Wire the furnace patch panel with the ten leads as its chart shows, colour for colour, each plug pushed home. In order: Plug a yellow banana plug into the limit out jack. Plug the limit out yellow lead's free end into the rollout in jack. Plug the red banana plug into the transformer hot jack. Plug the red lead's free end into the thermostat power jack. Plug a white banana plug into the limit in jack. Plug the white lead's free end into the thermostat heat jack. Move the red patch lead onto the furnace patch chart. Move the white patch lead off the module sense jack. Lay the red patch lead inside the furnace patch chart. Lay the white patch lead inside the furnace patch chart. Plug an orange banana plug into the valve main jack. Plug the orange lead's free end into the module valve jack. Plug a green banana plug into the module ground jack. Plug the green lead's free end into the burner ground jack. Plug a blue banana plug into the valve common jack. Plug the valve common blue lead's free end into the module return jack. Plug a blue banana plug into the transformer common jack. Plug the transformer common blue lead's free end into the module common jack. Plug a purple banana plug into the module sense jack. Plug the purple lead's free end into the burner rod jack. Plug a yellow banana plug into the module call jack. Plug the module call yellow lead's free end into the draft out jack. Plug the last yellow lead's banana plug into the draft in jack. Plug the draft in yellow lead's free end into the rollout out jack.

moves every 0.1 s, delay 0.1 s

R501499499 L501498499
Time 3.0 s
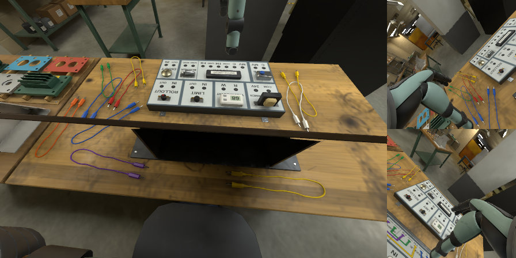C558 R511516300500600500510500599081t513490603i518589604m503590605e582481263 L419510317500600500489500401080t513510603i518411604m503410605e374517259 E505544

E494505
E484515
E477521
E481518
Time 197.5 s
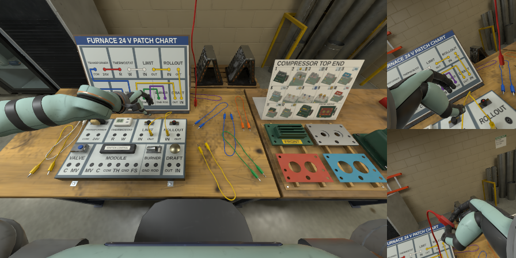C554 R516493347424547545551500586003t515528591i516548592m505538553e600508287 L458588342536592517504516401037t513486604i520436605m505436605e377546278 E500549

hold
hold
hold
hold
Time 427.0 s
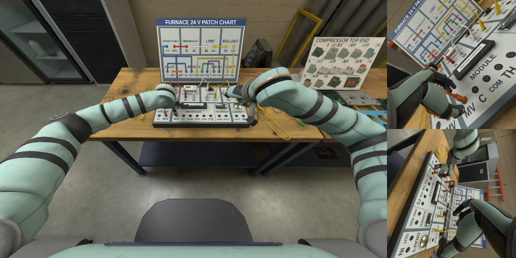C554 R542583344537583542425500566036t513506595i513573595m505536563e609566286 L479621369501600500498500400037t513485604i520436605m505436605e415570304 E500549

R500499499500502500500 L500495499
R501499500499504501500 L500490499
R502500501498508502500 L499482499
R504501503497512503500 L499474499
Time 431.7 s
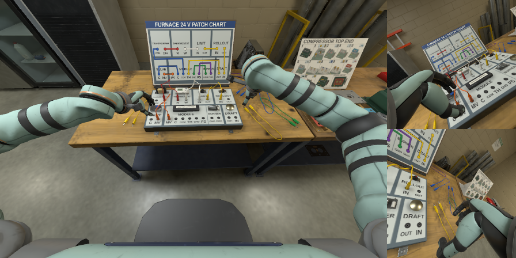C553 R561592357500600500567500574036t513506595i513573595m505536563e605562295 L460589343536592517504516401037t513485604i520436605m505436605e380557280 E500549

B539455452
B540454450
B540455451
B537458454
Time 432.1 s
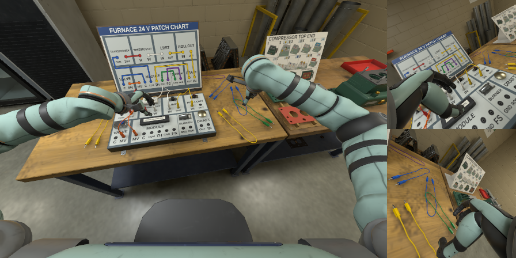C554 R560593356500600499567501574036t513506595i513573595m505536563e603561293 L459589342535592516504516401037t513485604i520436605m505436605e377557277 E500549

B533462459
B527469467
B520478476
B512488486
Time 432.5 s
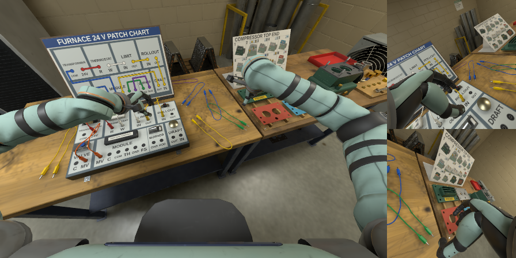C554 R559593355499600499567501574036t513506595i513573595m505536563e602561292 L458589341535592516504516401037t513485604i520436605m505436605e376557276 E500549

L495498496501500499500
hold
hold
hold
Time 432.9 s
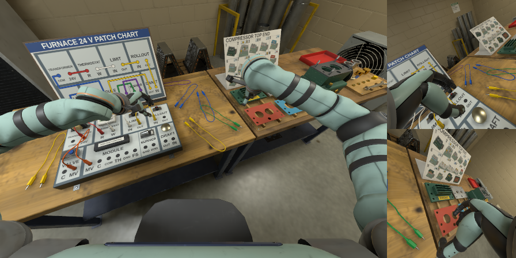C554 R559593355500600499567501574036t513506595i513573595m505536563e603561293 L458589341536592517504516401037t513485604i520436605m505436605e376557277 E500549

L503500502
hold
hold
hold
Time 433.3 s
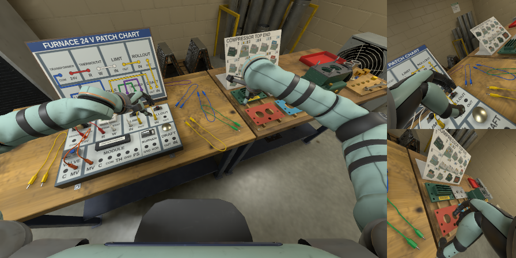C554 R560593356500600499567501574036t513506595i513573595m505536563e603562293 L458589342535592517504516401037t513485604i520436605m505436605e377557277 E500549

hold
hold
R502509501
R505520502500501500500
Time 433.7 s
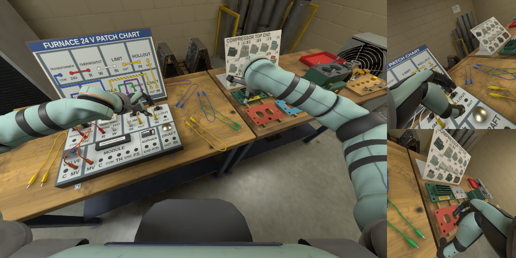C554 R560593356500600499567501574036t513506595i513573595m505536563e603561294 L458589342536592517504516401037t513485604i520436605m505436605e377557278 E500549

R507531503
R508540505501501500500
R508543505501501500500
R508543505501501500500
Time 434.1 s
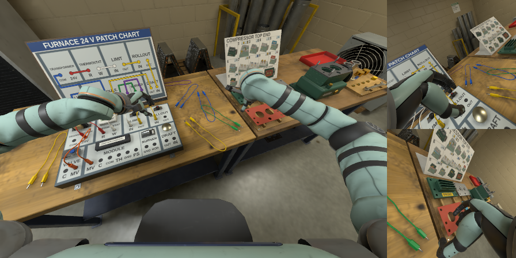C554 R562607358500600499568501573036t513506595i513573595m505536563e602570291 L458589342536592517504516401037t513485604i520436605m505436605e377557277 E500549

R508543505501502500500
R508541504
R506535503501501500500
R504529502
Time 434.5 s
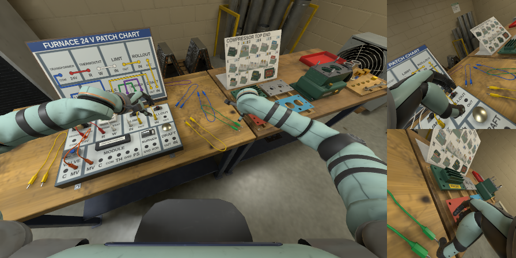C554 R566626360500600499570501572036t513506595i513573595m505536563e600578288 L458589342535592517504516401037t513485604i520436605m505436605e377557278 E500549

R502522500
R501516499
R501511499
R500507499t500501498i500497497
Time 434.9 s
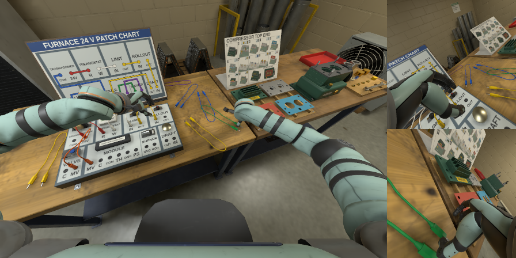C554 R567637361500600499570500571036t513506595i513573595m505536563e598583287 L458589342536592517504516401037t513485604i520436605m505436605e377557278 E500549

R500505499t500502499i500499500
R500503499t500504500i500496500m500500499
R500501499t500504497i500496497m500501500
R500502498i500497497
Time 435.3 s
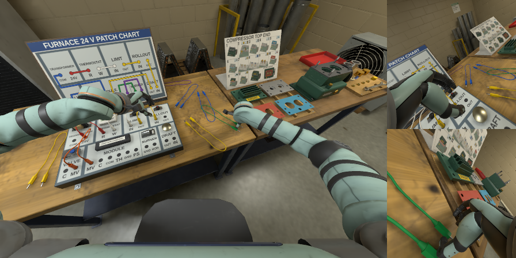C554 R567640361500600500570500571033t512508594i513571595m505536562e598584287 L458589342536592517504516401037t513485604i520436605m505436605e377557278 E500549

Ri500498497
R500502499t501504499i500496500
R500502499t501505500i500495500
R499501498t502508500i501495500
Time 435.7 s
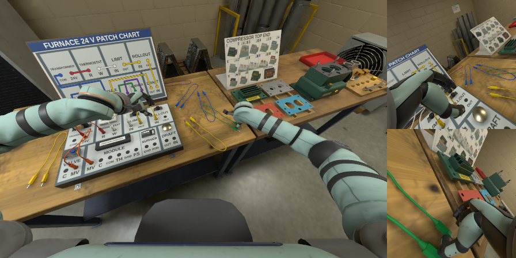C554 R567641361499600499570501571029t512510591i513566591m505537563e598584287 L458589342536592517504516401037t513485604i520436605m505436605e377557278 E500549

R499502497t502505500i501495500
R499501497t501506500i500495500
R499498497t501506499i501495500
Rt500499500i500499500m500499500
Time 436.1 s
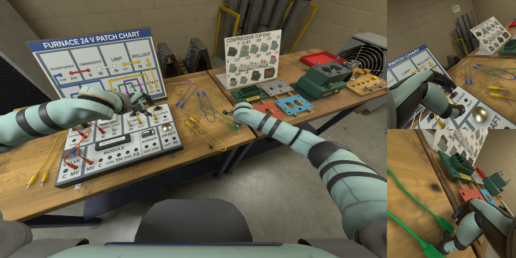C554 R567641361500600499570501571019t514517591i514560591m505537563e598585286 L458589342536592517504516401037t513485604i520436605m505436605e377557278 E500549

Rt500500499i501497499m500499498
Rt500501499i501495498m500500497
R500499499t500505499i501493498m500500497
Rt500503500i500497501m500500501
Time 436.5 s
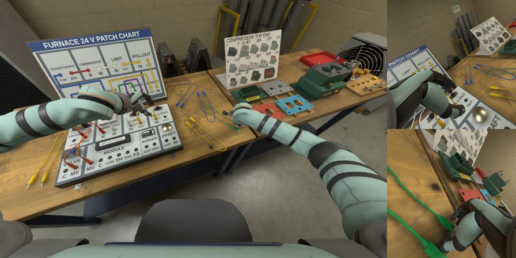C554 R566641360500600500570500571015t514519590i515556591m505536561e598585286 L458589342536592517504516401037t513485604i520436605m505436605e377557278 E500549

R500498499t501504501i500497502
Ri500497502
Rt500503500i500496500m500500501
Rt500504500i500495500
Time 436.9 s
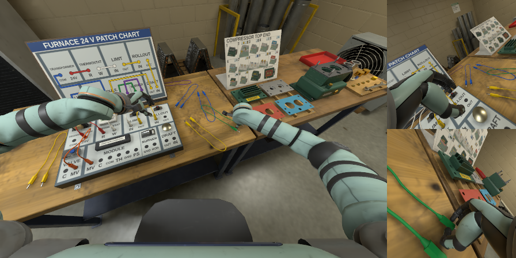C554 R566641360500600500570500571008t515524591i515551592m505536562e598585286 L458589342536592517504516401037t513485604i520436605m505436605e377557278 E500549

Rt500504500i501495500
Rt500501499i500499499
Rt501503498i501497497m500500499
Rt501506497i501494496m500500497
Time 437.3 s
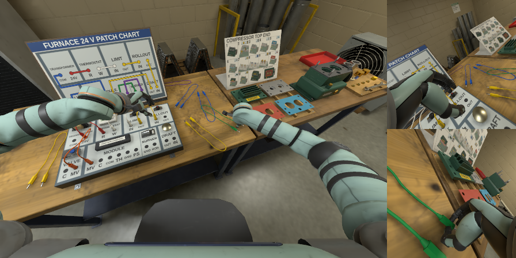C554 R566641360500600500570500571004t514525591i515549592m505536562e598585286 L458589342536592517504516401037t513485604i520436605m505436605e377557278 E500549

hold
Rt500507497i501494498m500500497
Rm500500497
Rt501508497i501494498
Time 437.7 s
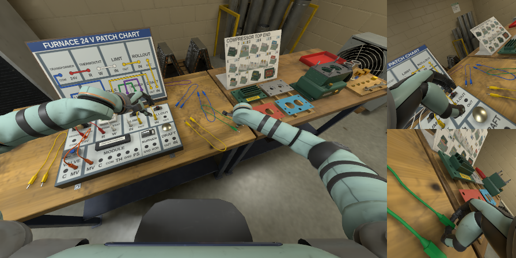C554 R566641360500600500570500571003t515526590i516547591m505536559e598585286 L458589342536592517504516401037t513485604i520436605m505436605e377557278 E500549

Rm500500497
hold
hold
Rm500500498
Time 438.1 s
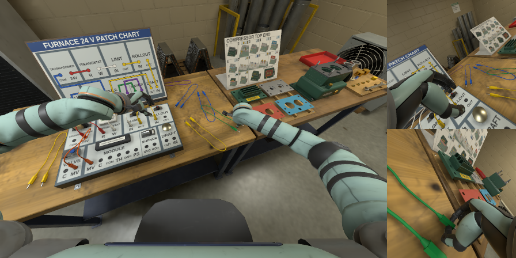C554 R566641360500600500570500571003t515526590i516547591m505536555e598585286 L458589342536592517504516401037t513485604i520436605m505436605e377557278 E500549

hold
R501499500
hold
Rm500501499
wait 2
R501498499
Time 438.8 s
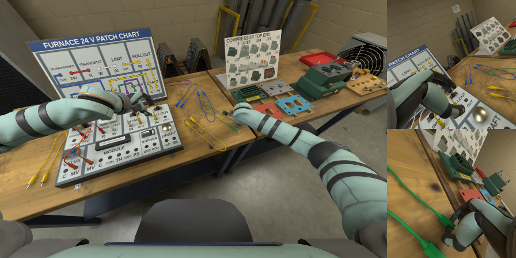C554 R566641361500600500570500571003t515526590i516547591m505537553e598585287 L458589342536592517504516401037t513485604i520436605m505436605e377557278 E500549

R501496499
R500493499
R500490499
R500484498501500500500
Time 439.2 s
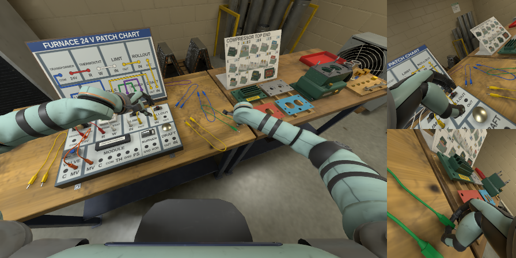C554 R567639360500600500570500571003t515526591i516547591m505537553e598584286 L458589342536592517504516401037t513485604i520436605m505436605e377557277 E500549

R500478497501500501500e507490501
R501471497502499503500e512487500
R502463496504499505500e515486497
R502456494506498506500e519484494
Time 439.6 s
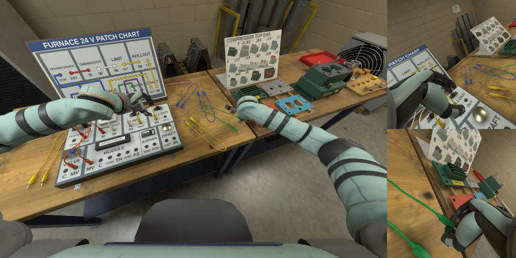C554 R567629360497600503569500572003t515526591i516547591m505537553e602580286 L458589342536592517504516401037t513485604i520436605m505436605e377557277 E500549

R503451493507498508500
R503448492507498509500
R503446492508497509500
R503446493508497510500
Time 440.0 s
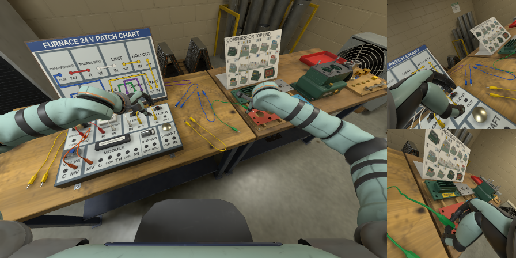C554 R567607357485598514567500574003t515526591i516547591m505537553e611572282 L458589342536592517504516401037t513485604i520436605m505436605e377557277 E500549

R503447493508497510500
R503446492508497510500
R503446492507497510500
R503446492507497510500
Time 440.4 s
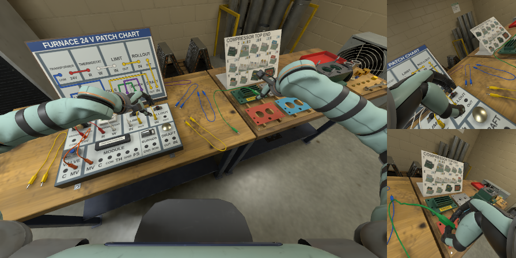C554 R568583354470592525564499577003t515526591i516547591m505537553e619562276 L458589342536592517504516401037t513485604i520436605m505436605e377557278 E500549

R503446493508498511500
R502447493508498511500
R502447492507497510500
R503447492507497510500
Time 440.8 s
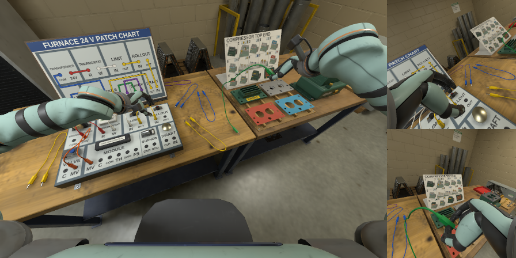C554 R568560352455582535561500580003t515526591i516547591m505537553e624553271 L458589342536592517504516401037t513485604i520436605m505436605e377557278 E500549

R503447493507497511500
R502447493507497511500
R502447492507497511500e501492498
R503448492507497511500e500492499
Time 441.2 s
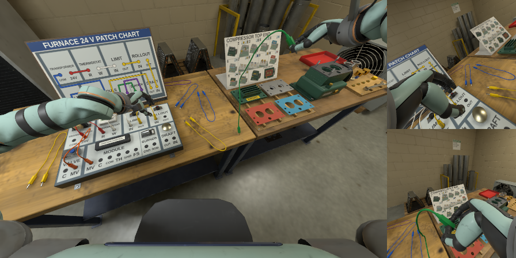C554 R569536349441570540557500582003t515526591i516547591m505537553e627544267 L458589342536592517504516401037t513485604i520436605m505436605e377557278 E500549

R502448493507497511500e499490501
R499450493507498510500e497490505
R494454494507498509500
R485460495505498508500
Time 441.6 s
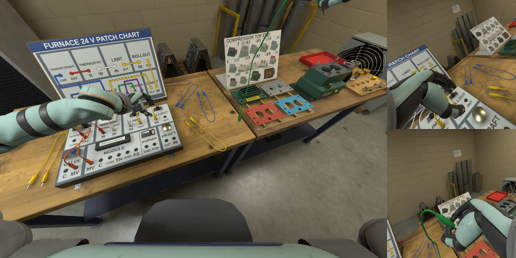C554 R569513347429555545554500584003t515526591i516547591m505537553e626540267 L458589342535592517504516401037t513485604i520436605m505436605e377557278 E500549

R475467496504498506500
R464476497503499503500
R456483498502500502500
R451487499e475486532
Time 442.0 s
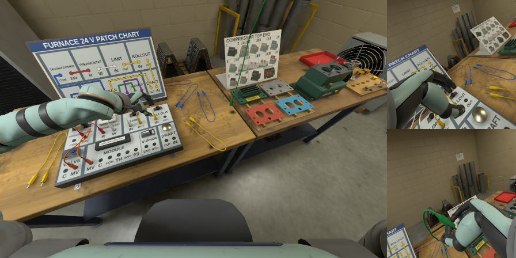C554 R556501346425548546552500586003t515526591i516547591m505537553e621534274 L458589342535592517504516401037t513485604i520436605m505436605e377557278 E500549

R448489499e470486533 Le500501500
R447490499e467484530
R448490499
R453491498
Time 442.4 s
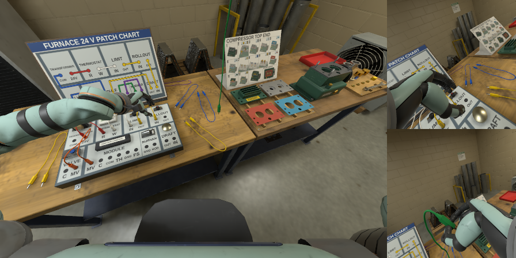C554 R533497347425547546552500585003t515526591i516547591m505537553e609526288 L458589342535592517504516401037t513485604i520436605m505436605e377557278 E500549

R461492498
R473494498
R485496498
R494497499
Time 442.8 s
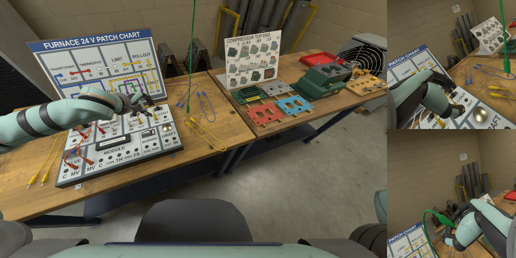C554 R518494347425547546552500585003t515526591i516547591m505537553e597520296 L458589342536592517504516401037t513485604i520436605m505436605e377557278 E500549

hold
hold
hold
hold
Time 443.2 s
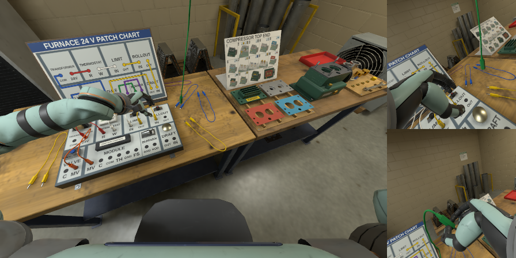C554 R516494347425547546552500585003t515526591i516547591m505537553e595519296 L458589342536592517504516401037t513485604i520436605m505436605e377557278 E500549

hold
hold
hold
Rt501508496i501495498
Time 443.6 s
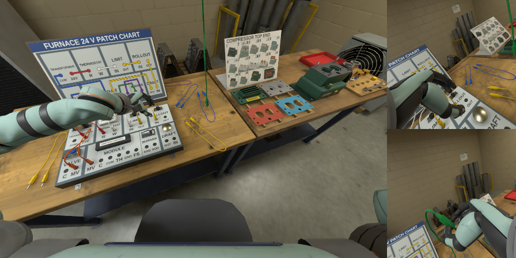C554 R517494347425547546552500585003t515526591i516547591m505537553e595519296 L458589342536592517504516401037t513485604i520436605m505436605e377557278 E500549

hold
hold
hold
hold
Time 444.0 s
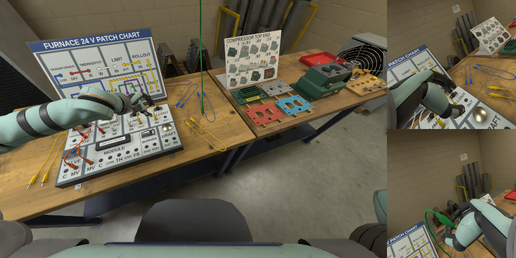C554 R517494347425547546552500585003t515527590i516547592m505537553e595519296 L458589342536592517504516401037t513485604i520436605m505436605e377557278 E500549

hold
hold
hold
hold
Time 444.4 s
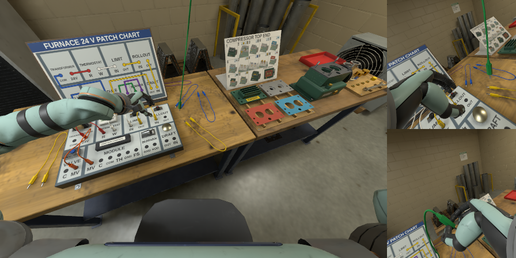C554 R517494347425547546552500585003t515527590i516547592m505537553e595519296 L458589342536592517504516401037t513485604i520436605m505436605e377557278 E500549

hold
hold
hold
hold
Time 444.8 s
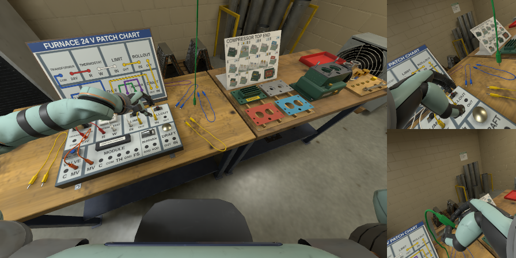C554 R517494347425547546552500585003t515527590i516547592m505537553e595519296 L458589342536592517504516401037t513485604i520436605m505436605e377557278 E500549

hold
hold
hold
hold
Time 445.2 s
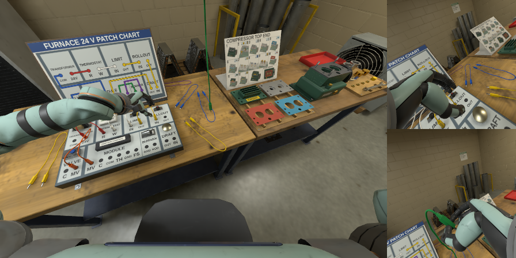C554 R517494347425547546552500585003t515527590i516547592m505537553e595519296 L458589342536592517504516401037t513485604i520436605m505436605e377557278 E500549

hold
hold
hold
hold
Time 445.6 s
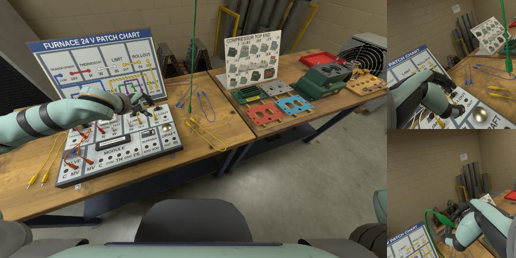C554 R517494347425547546552500585003t515527590i516547592m505537553e595519296 L458589342536592517504516401037t513485604i520436605m505436605e377557278 E500549

hold
hold
hold
hold
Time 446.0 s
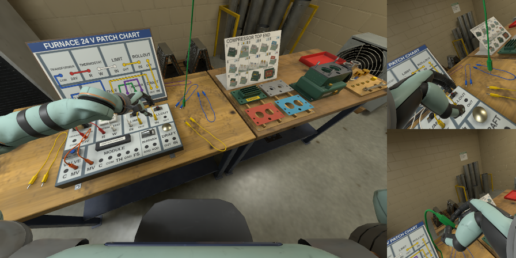C554 R517494347425547546552500585003t515527590i516547592m505537553e595519296 L458589342536592517504516401037t513485604i520436605m505436605e377557278 E500549

hold
hold
hold
hold
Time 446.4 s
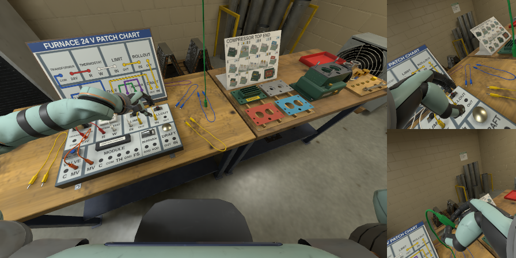C554 R517494347425547546552500585003t515527590i516547592m505537553e595519296 L458589342536592517504516401037t513485604i520436605m505436605e377557278 E500549

hold
hold
hold
hold
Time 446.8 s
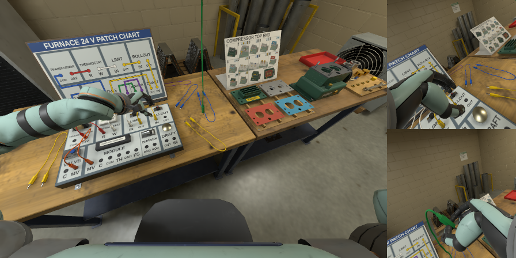C554 R517494347425547546552500585003t515527590i516547592m505537553e595519296 L458589342536592517504516401037t513485604i520436605m505436605e377557278 E500549

hold
hold
hold
hold
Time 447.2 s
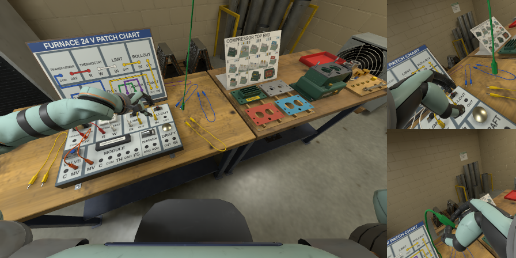C554 R517494347425547546552500585003t515527590i516547592m505537553e595519296 L458589342536592517504516401037t513485604i520436605m505436605e377557278 E500549

hold
hold
hold
hold
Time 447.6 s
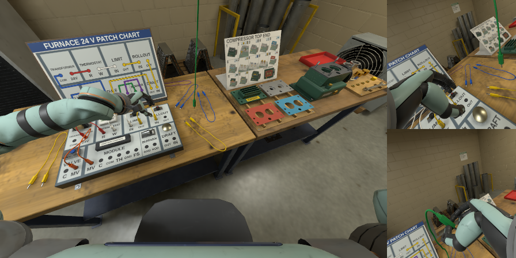C554 R517494347425547546552500585003t515527590i516547592m505537553e595519296 L458589342536592517504516401037t513485604i520436605m505436605e377557278 E500549

hold
hold
hold
hold
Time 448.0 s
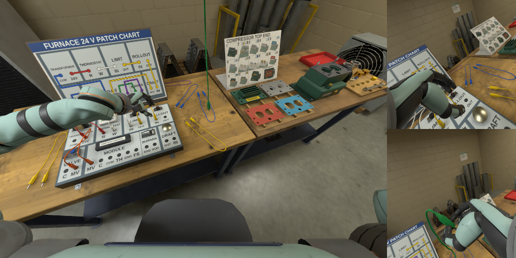C554 R517494347425547546552500585003t515527590i516547592m505537553e595519296 L458589342536592517504516401037t513485604i520436605m505436605e377557278 E500549

hold
hold
hold
hold
